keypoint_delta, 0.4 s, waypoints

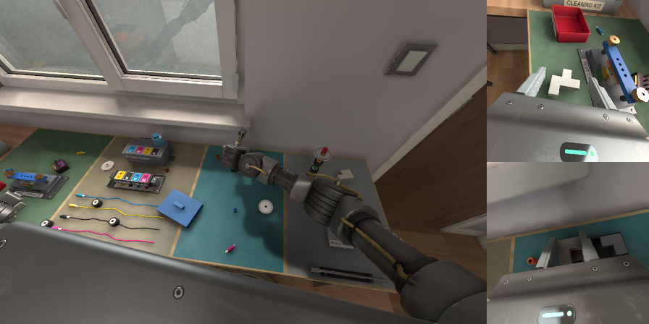R -17 612 531, 7 67 74, 100 0 -10, 41. L -867 616 265, -73 58 36, 44 0 90, 82. Base. Head 12 53. Camera 676, 0 80 60, 100 0 0

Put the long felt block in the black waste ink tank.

R499511500511499500491499501 L499499498504501502502502504 B500500501
